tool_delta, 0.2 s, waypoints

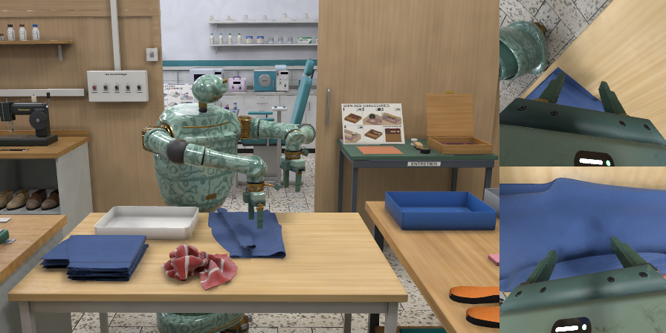R 18 639 1842, 0 100 -1, 28 -1 -96, 100. L 171 559 2032, -1 100 -1, 56 0 -83, 65. Base. Camera 1490, 0 23 97, 100 1 0

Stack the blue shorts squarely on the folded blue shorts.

R500501501500500500500 L500500500 B500500500
